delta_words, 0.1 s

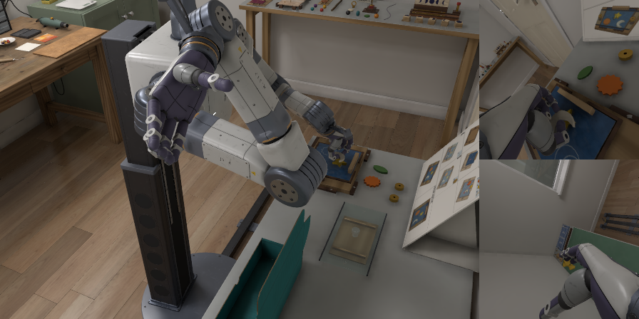R -70 295 500, 39 -5 -92, -77 53 -36, 96, tips 15 -12 123, 21 106 124, 4 106 125, -13 107 122, -28 104 102. L 307 891 1217, 1 100 0, -78 1 -62, 7, tips 18 -31 106, 18 -62 108, 6 -44 66, -10 -42 59, -21 -40 53. Base. Camera 940, -2 59 81, 100 3 0

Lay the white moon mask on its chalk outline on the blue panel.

R right 0 L left 7 up 2 near 10 tipnear 1 ccw 2 close 3t500498499i501504499m500500500r500501501l500500500 B500500500
